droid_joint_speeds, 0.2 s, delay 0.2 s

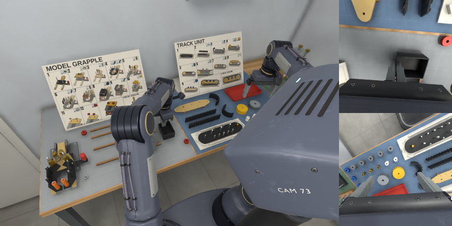R joints 0 12 -28 77 -12 83 -7, 410 -454 161, 0 0 -100, 34 94 0, 110. L joints -32 48 -2 73 -17 69 127, 507 -28 33, 0 0 -100, -100 1 0, 2. Torso joints 411. Base. Camera -43 204 749, 61 -29 -73, -39 -92 4

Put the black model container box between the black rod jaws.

[0.00, 0.00, 0.00, 0.00, 0.00, 0.00, 0.00, 0.00, 0.20, -0.51, -0.03, 0.32, -0.01, 0.11, -0.27, 1.00, 0.000, 0.000, 0.000, 0.00]
